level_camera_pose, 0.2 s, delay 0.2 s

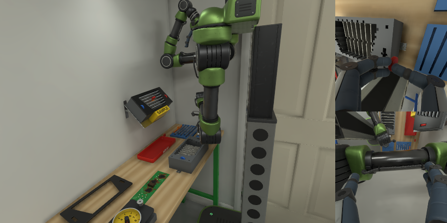R 194 -42 1222, 0 100 0, -92 0 40, 126, tips 0 -75 146, 12 74 147, -12 74 147. L 187 518 1110, -21 90 -38, 45 43 78, 1, tips 0 9 128, 12 -8 131, -12 -9 130. Base. Camera 1471, -2 31 95, 100 7 0
R548489556500600500408500540126t500500500i500500500m500500500 L547629527479590462545543578001t500500500i500500500m500500500 B500500500

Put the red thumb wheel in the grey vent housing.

R548489555 L542631519477589461545545577000t500495497i500505497m500503498
